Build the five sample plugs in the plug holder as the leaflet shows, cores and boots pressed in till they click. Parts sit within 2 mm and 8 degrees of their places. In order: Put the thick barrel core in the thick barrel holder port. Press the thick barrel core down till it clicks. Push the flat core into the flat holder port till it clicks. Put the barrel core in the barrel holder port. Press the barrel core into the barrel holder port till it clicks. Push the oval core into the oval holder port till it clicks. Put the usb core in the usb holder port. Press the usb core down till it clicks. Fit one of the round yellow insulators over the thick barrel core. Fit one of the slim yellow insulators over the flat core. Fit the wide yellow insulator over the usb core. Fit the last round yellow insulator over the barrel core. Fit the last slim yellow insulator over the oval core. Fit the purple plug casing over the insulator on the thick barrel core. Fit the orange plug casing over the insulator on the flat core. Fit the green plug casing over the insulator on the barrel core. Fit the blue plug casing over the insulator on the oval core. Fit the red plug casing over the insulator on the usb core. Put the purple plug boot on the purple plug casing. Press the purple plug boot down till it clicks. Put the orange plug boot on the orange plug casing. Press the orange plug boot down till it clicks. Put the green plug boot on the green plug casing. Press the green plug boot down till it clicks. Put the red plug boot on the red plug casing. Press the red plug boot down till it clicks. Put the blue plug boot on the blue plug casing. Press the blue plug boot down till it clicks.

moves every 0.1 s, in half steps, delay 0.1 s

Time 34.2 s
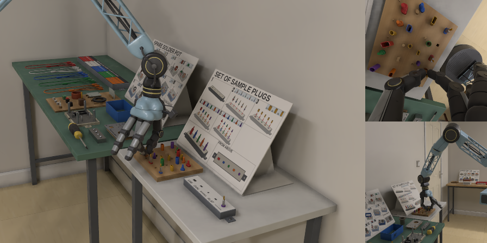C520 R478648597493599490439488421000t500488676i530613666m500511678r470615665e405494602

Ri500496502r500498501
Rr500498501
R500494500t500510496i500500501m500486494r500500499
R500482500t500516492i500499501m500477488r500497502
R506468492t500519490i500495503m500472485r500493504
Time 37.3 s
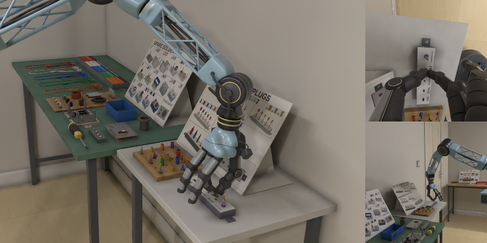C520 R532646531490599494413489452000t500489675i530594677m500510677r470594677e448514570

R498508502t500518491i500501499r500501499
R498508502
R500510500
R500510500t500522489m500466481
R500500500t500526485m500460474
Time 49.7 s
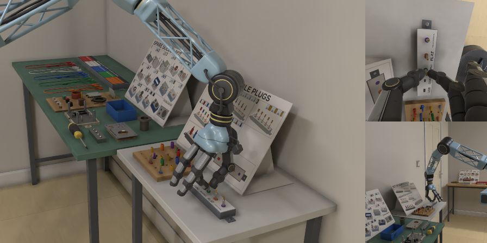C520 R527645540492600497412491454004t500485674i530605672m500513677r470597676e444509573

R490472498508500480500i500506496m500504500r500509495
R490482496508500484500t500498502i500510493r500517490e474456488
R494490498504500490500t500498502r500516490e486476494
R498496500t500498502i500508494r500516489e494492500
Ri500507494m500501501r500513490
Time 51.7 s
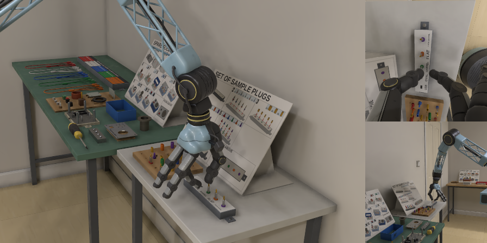C520 R522643538512599506412513453011t500483674i530624657m500518678r470625657e437494565

hold
R496514498t500495503
R494506496
R494498496t500495504
R496492498
R500486498t500497502
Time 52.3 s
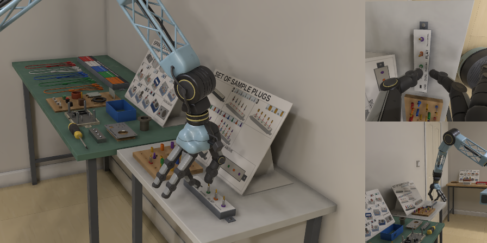C520 R521643537512599506412513454015t500479677i530624657m500518678r470625657e436493565

R500482500t500499500
R500478500t500502499
R500476500t500503498
R500484500
hold
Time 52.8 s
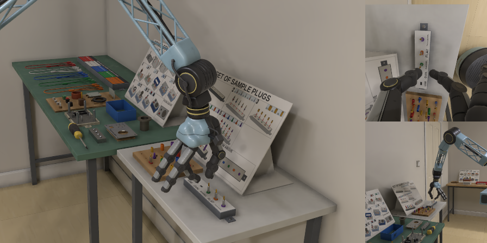C520 R521638537511599505412512454016t500478677i530625657m500518678r470625657e434491565

hold
hold
R494498506500500502500t500501499m500498499
R486498516498500504500t500506498i500497502m500490497r500497502
R474500532496500508500t500501500i500501500m500498500r500501500
R462500546494500510500t500505498i500499501m500493497r500499501
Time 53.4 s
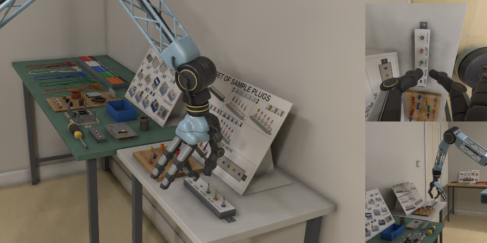C520 R520637539510599505412511453011t500481675i530624657m500515677r470624657e433491566

R446500564494502512500t500512495i500496504m500483492r500496504
R434500578492502514500t500500501i500501500m500503501r500501500
R426500590492500514500t500497502
R422502594492500516500
R428504584492500514500
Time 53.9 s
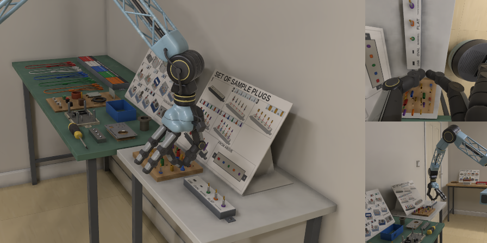C520 R505638556499600499411499454002t500485675i530623658m500511676r470623658e424490581

R438510570494500512500
R460516548496500510500
R480518526498500508500
R494514510
hold
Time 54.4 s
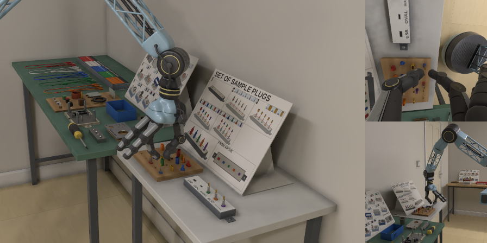C520 R492640571490599494412489455009t500483676i530624657m500515678r470624657e416493592

hold
hold
R498514498
R498526498
R498534498
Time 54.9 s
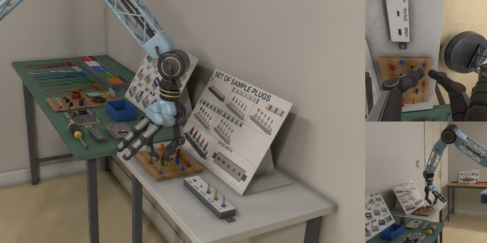C520 R492642571489599494412488454009t500483676i530624657m500515678r470624657e416493592

R500532498
R498526498
R500516500
R500508500
hold
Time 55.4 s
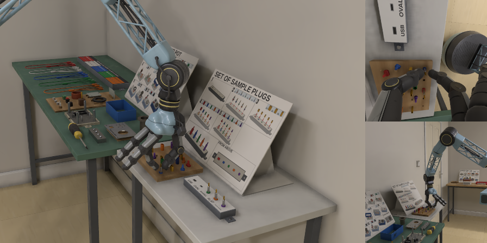C520 R491649571489599494412488454009t500483676i530624657m500515678r470624657e420497593

hold
hold
Rt500503500m500497500
Rt500505500m500496500
R502500500m500495500
Rt500505500m500495500
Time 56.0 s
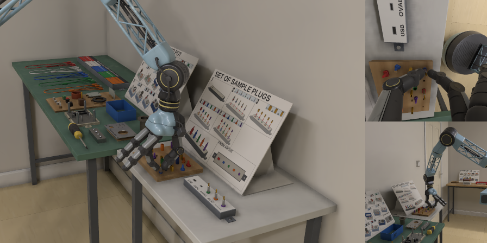C520 R491649571489599495412488454004t500486676i530624657m500513678r470624657e420498593

Rt500502500m500499500
Rt500514493i500497502m500479489r500497503
Rt500527484i500493506m500459473r500493506
Rt500537475i500493506m500447457
R500494500i500492506r500492506
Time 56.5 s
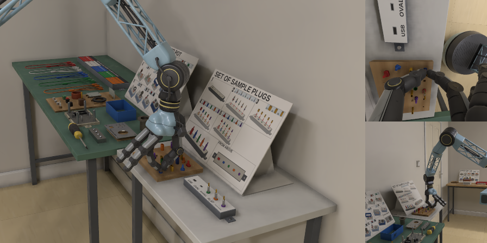C520 R492649571489599495412488454000t500490675i530619662m500509677r470619662e420498593

R500484500i500492506m500448459r500492506
R504468498i500492506r500492506
R510452492i500492505r500492505
R530450476t500534478i500492505r500492505
R560464454i500492505r500492505
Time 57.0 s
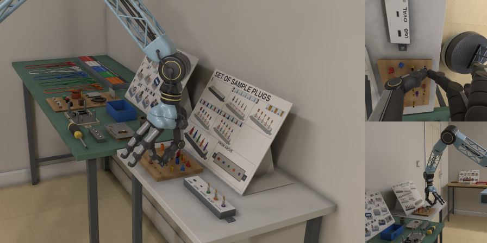C520 R493642570490599495412488454000t500490674i530608669m500510677r470609669e418495592

R588482438500498502500i500492505r500492505
R602494426
R598504428
R584514436
R562522454
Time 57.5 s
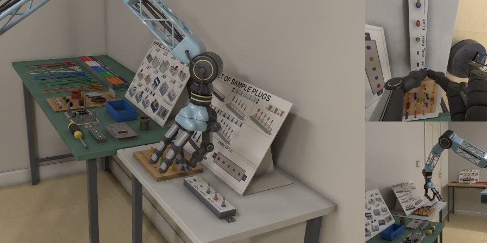C520 R515639554488599494412487453000t500490674i530600675m500510677r470600674e431501583

R534526474e530532490
R514522490
hold
hold
R500500500500500498500
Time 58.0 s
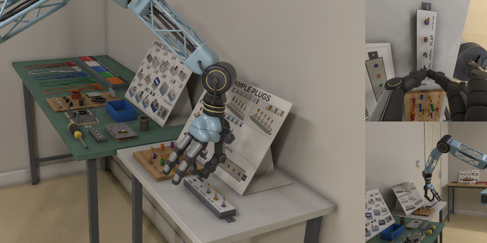C520 R522644549489599494412487453000t500490674i530599675m500510677r470600674e439508580

hold
hold
R500502500498500502500
R502506500494500508500
R504510502490500512500
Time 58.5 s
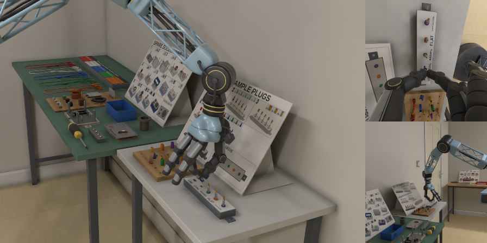C520 R522644549488599493412487454000t500490674i530599675m500510677r470600674e439508580

R504510502
R500510502496500504500
R498506500
R498508502
R500508502
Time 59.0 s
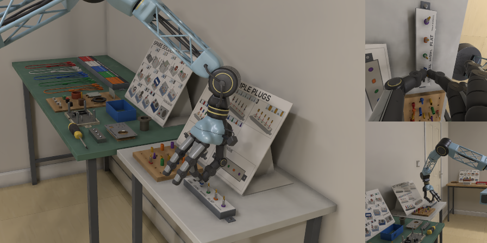C520 R522646549483598489413480454000t500490674i530599675m500510677r470600674e441514583

R500510500
R500510500
R500500500
Rm500447458r500499500
hold
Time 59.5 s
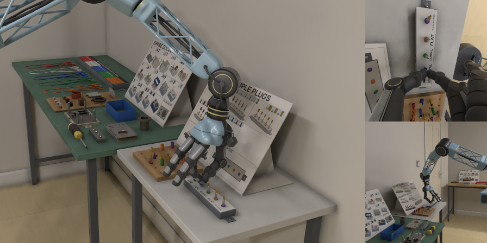C520 R522647549483598489413480454000t500490674i530599675m500510677r470600675e441515583

hold
Rr500497501
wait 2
R500504500r500498501
R500508500
R500514500502498500500
R500518500
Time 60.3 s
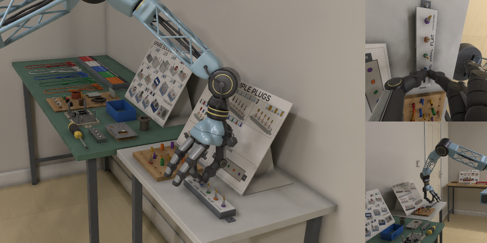C520 R522647549483598489413480454000t500491674i530599675m500510677r470595676e441515583

R500518500
R500518500502500502500
R498518500t500532480
hold
Rt500533479m500447458
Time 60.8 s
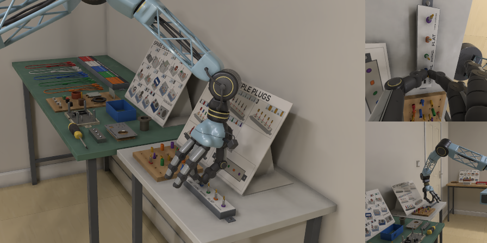C520 R523648549483598490414480453000t500492673i530599675m500511677r470595676e443516582

hold
Rt500531480m500448461
R500506500t500516492m500472485
R500502500t500499500m500499500
R500500500m500499500
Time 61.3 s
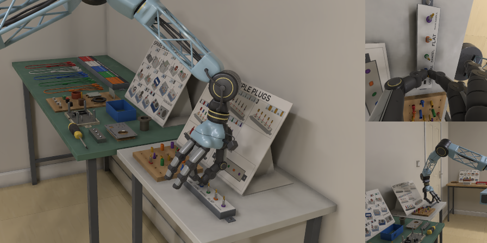C520 R523649549483598490414480453000t500492673i530599675m500511677r470595676e443516582

Rt500499500m500499500
Rt500499500m500499499
Rt500499500m500500499
Rt500498500m500500499
Rm500500499
R500494500
R500482500
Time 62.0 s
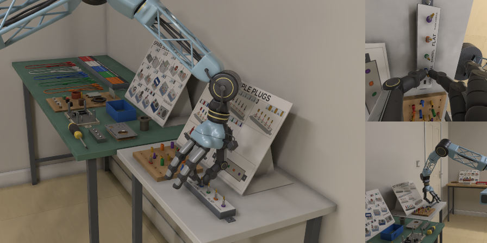C520 R523649550482598490414480453003t500488673i530599675m500514678r470595676e443516582

R494466506
R484454514t500501500
R462456536t500501500i500503498r500504498
R438470560500500498500t500497501i500514491m500501500r500516491
R418486578t500496502i500515490m500501501r500522487
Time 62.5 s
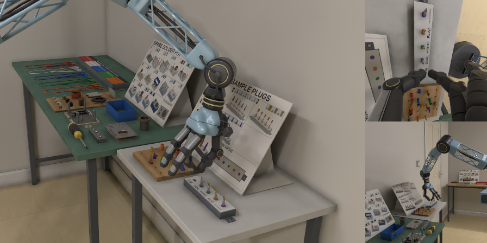C520 R517640554483598491414480453002t500488673i530600674m500514677r470597676e437509583

R408494588502500496500t500495502i500516489m500502501r500522486
R404498590502500496500t500496502i500514490r500515489
R402498592504500496500t500497501i500511492r500509493
R410502586502500496500r500504496
R422504574502502496500r500505496
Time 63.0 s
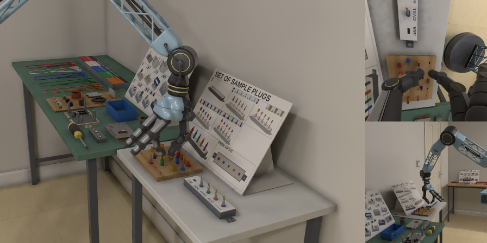C520 R494639577487599493413485453009t500483675i530623658m500516678r470621661e417496594

R442506556502502498500i500501499
R462510536502500498500i500502498
R480510516r500501499
R492506506i500503497
hold
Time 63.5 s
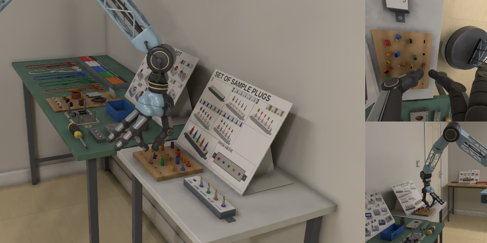C520 R482641588490599494412488453010t500482676i530622659m500516678r470625657e406492599

hold
R502514500
R502528502
R502536502
R500532500
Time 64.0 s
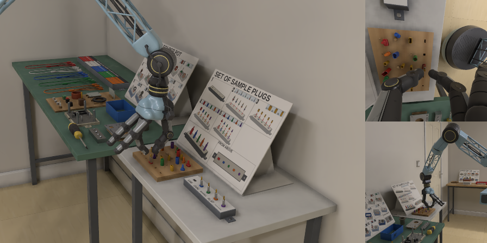C520 R483645588489599494412488453010t500482676i530622659m500516678r470625657e408494600

R498526500
R500518500
R502508500
hold
hold
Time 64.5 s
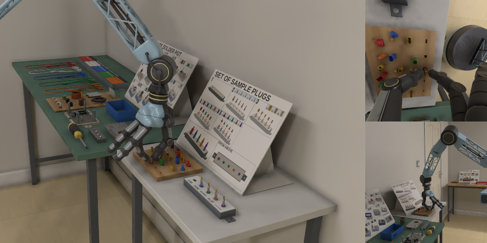C520 R483650588489599494412488453010t500482676i530622659m500516678r470625657e410497601

hold
Rt500503500i500502498m500497500
Rt500504500m500495500
Rt500504500
R502500498t500504500m500495500
Rt500499500m500499500
Rt500514494i500501499m500478489r500497503
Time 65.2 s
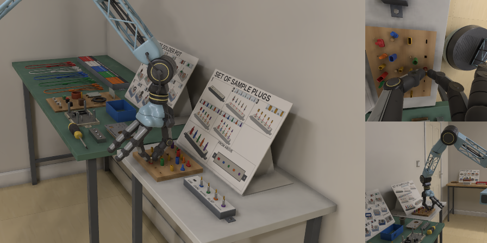C520 R483650588490599494412488453003t500486676i530621660m500512679r470625657e411497601

Rt500527484i500498502m500458472r500494505
Rt500538475i500494505m500447457r500493506
R498496500t500536476i500492506r500492506
R498486500t500535477i500492506r500492506
R502472498t500534478i500493505r500492506
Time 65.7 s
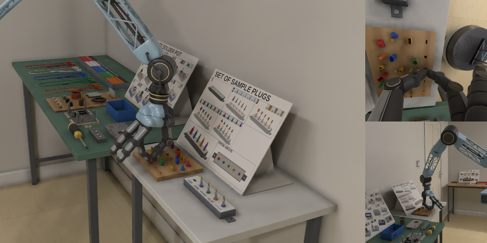C520 R483649588490599494412488453000t500489674i530613667m500509677r470615665e410496601

R508456494i500493504r500492505
R524452480i500494504r500492505
R546460460i500494503r500492505
R572476438i500494504r500492505
R586492426i500495503r500492504
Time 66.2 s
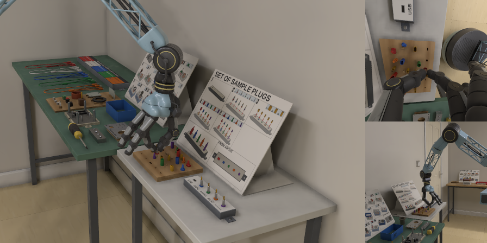C520 R489639582490599494412488453000t500489674i530605672m500509677r470605672e410493597

R592498420i500495502r500495502
R592502418i500499500r500497501e572538464
R584504424i500499500r500496501e566538464
R572512436i500496502r500496502e558538468
R552518454e544532476
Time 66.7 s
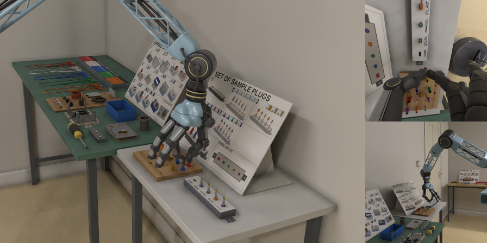C520 R512639563489599494413487453000t500489674i530600674m500509677r470596675e427501588

R528524474
R510520490
R502510498
hold
hold
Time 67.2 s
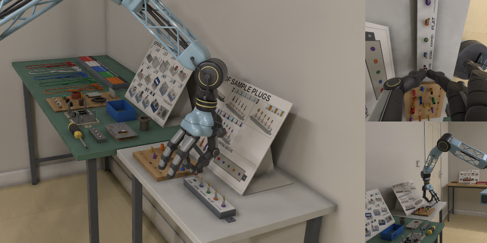C520 R518643558489599494412488453000t500489674i530596676m500509677r470594677e434506585

hold
R500502500498500500500
R502506500496500500500
R502510500492500500500
R500510500
R498510502
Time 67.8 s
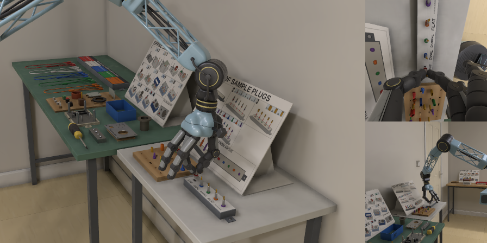C520 R518644558489599491412486454000t500489674i530596676m500509677r470594677e434508587

R498506500
R498506502
R498508502
R500512500
R500500500
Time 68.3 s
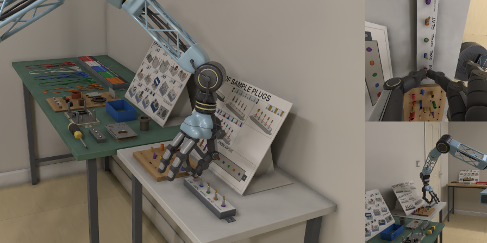C520 R517646558490599490412486454000t500489674i530596676m500510677r470594677e434509588

hold
hold
hold
hold
hold
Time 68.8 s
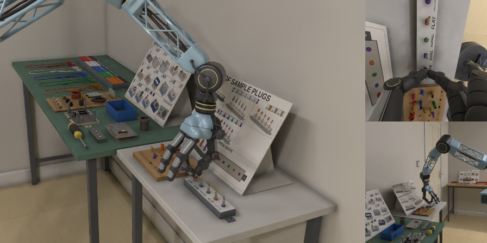C520 R517646558489599490412486454000t500489673i530596676m500510677r470594677e434509588

R500506500
R500510500
R502514500
R502518500
R500518500t500533480i500499500m500447457
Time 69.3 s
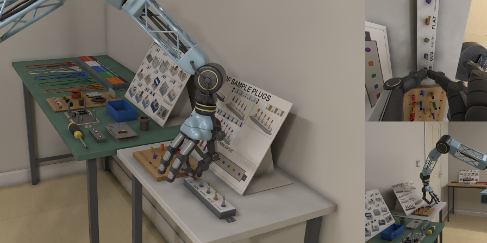C520 R518647558490599490412486454000t500489673i530596676m500510677r470594677e435510588

R500516502
hold
hold
hold
R500508500t500517492m500469483
R500502500t500501500m500499500
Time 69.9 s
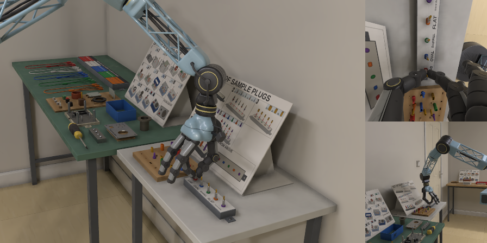C520 R518648558490599490412486454000t500490673i530595676m500510677r470594677e435510588

Rt500499500m500499500
R500502500m500499500
R500494500t500499499m500499499
R500484500502500498500m500499499
R498472500508500490500t500497500m500501499
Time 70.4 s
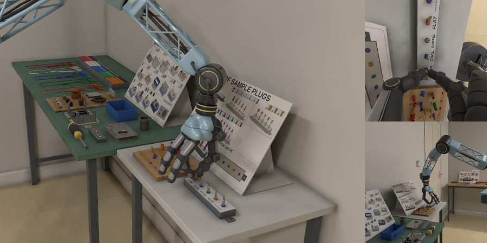C520 R518647558490599490412486454002t500487674i530595676m500513678r470594677e435510588

R494466498514500484500t500497500m500502499
R490470494516500482500t500498500
R490482494514500484500t500498501i500511494m500503501r500511494
R492492496508500490500t500498502i500519489m500503501r500519490
Rt500497502i500520488r500524485
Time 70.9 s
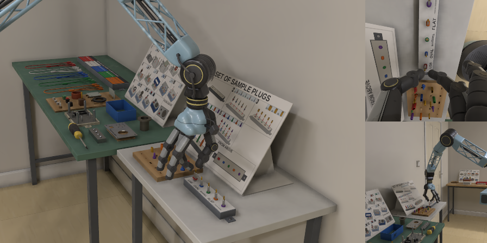C520 R516641557503600501412503453008t500484674i530603672m500516678r470603672e430496580

Rt500497501i500519487r500516489
Rt500498501m500501500
R500500498i500509493r500505496
R496500496502500496500
R490500492504500492500t500499500
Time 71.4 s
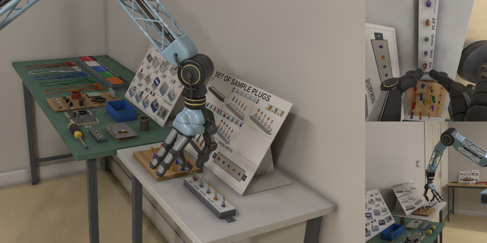C520 R516641557503600502412504453013t500481676i530623658m500517678r470615665e430496580

R484498490506500490500r500505496
R486498492506500490500r500505496
R490502494r500505496
R494504496502500496500r500504496
R498508500r500503497
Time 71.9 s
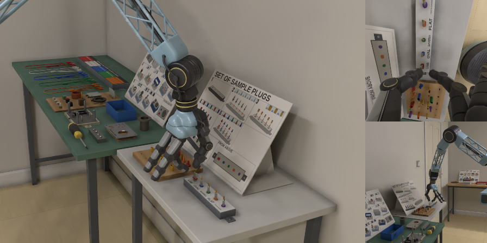C520 R513641556511599506412512453013t500480676i530624657m500517678r470623659e428490574

R498510500
R498518500
R496524500
R496526500
R496528500t500497502
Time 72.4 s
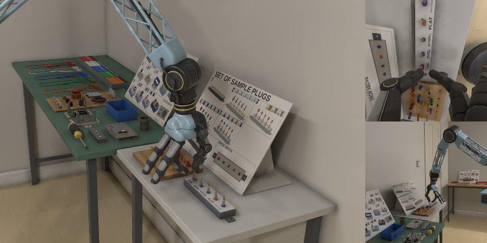C520 R513643555512599506413514453010t500483674i530624657m500517678r470624657e429490574

Rt500496503
hold
R496512498t500495504
R496506498t500494504
R496498498
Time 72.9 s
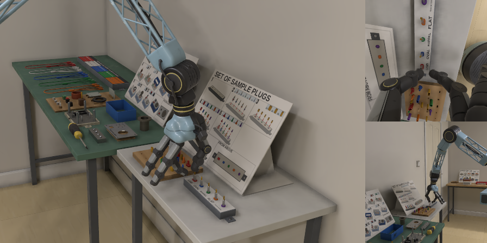C520 R513643555512599506413514453012t500482675i530624657m500517678r470624657e429490573

R498490498t500495503
R498486500
R500484500t500499500
R500480500t500502498
R502476500t500503498
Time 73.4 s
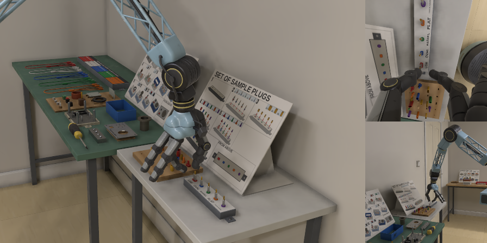C520 R512640555511599506412513453017t500477678i530624657m500517678r470624657e427489573

R500482500
hold
hold
hold
R498500510498500502500
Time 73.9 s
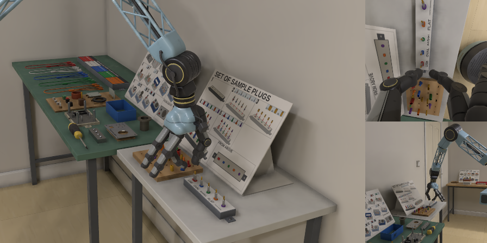C520 R512638555511599506412513453014t500479676i530624657m500517678r470624657e426487574

R498500522498500504500
R496500540498500506500
R494500556496500508500
R492500578494500510500
R490502600494500510500
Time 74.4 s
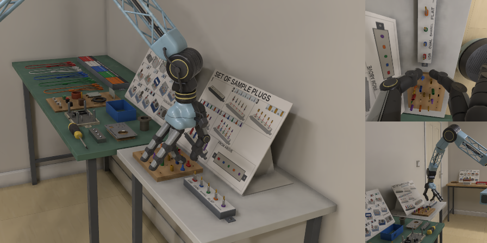C520 R511638564506600503412507453014t500479676i530624657m500517678r470624657e424490580

R488500614494500510500
R486502618494500512500
R488510608494500512500
R490522586496500510500
R494528550498500506500
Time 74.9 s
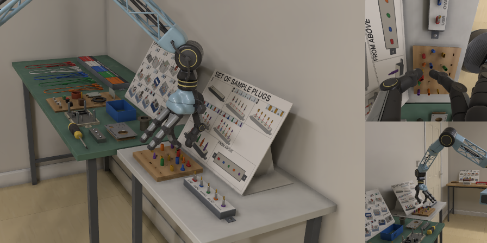C520 R508639592496600498412496453014t500479676i530624657m500517678r470624657e418499596

R498526524500500504500
R500516506500500502500
hold
hold
R500500500
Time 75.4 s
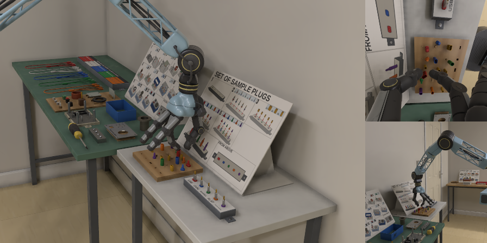C520 R507643597494600497412493453014t500479676i530624657m500517678r470624657e419505600

R500504500
R500512498
R500520496
R500526496
R500528498
